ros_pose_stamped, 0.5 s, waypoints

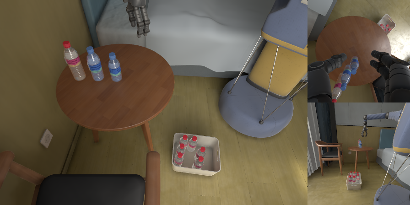R 728 -587 880, 1 3 -100, 34 94 4, 69, tips 0 -47 176, 15 45 178, -15 45 178. Camera 1286 -2 1363, -46 -40 -79, -66 75 1
pose: {position: {x: 0.7279, y: -0.5872, z: 0.8798}, orientation: {x: 0.173, y: 0.985, z: 0.018, w: 0.000}}
gripper: {position: 0.0690}
thumb: {thumb_x: 0.0000, thumb_y: -0.0465, thumb_z: 0.1764}
index: {index_x: 0.0152, index_y: 0.0450, index_z: 0.1779}
middle: {middle_x: -0.0152, middle_y: 0.0449, middle_z: 0.1778}

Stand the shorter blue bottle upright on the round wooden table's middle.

finished: true
